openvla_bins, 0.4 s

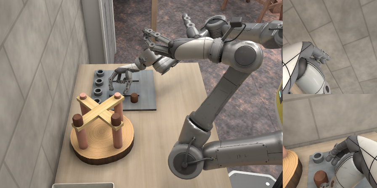R -110 -21 1398, -28 96 8, -91 -29 31, 52, tips 13 17 134, 26 85 136, 7 85 136, -11 43 71. L 70 -192 809, -44 -69 57, 88 -46 13, 104, tips 9 10 133, 25 -112 135, 6 -113 135, -11 -113 131. Camera 1024, 0 -72 -69

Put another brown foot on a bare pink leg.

125 140 131 128 128 128 122 128 130 128 128 126 128 128 127 128 128 128 128 128 128 128 128 128 128 255 128 128 128 128 128 128 128 128 128 128 128 128
